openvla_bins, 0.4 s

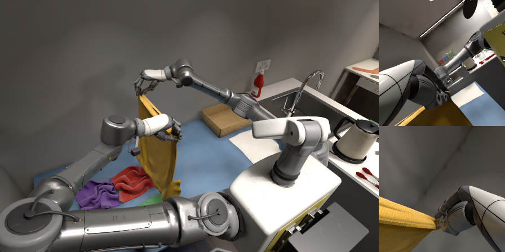R -226 -155 1043, -58 65 49, -81 -38 -45, 0, tips 18 48 133, 26 61 136, 7 57 134, -11 54 131. L -52 43 831, 41 47 78, -74 67 -1, 0, tips 18 -47 134, 25 -61 136, 6 -59 135, -11 -55 131. Base. Camera 1081, 5 -75 -66

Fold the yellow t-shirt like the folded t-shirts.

138 148 155 128 132 124 0 128 128 128 128 128 128 128 128 128 128 128 128 138 148 156 126 125 131 0 128 128 128 128 128 128 128 128 128 128 128 128 128 128 128
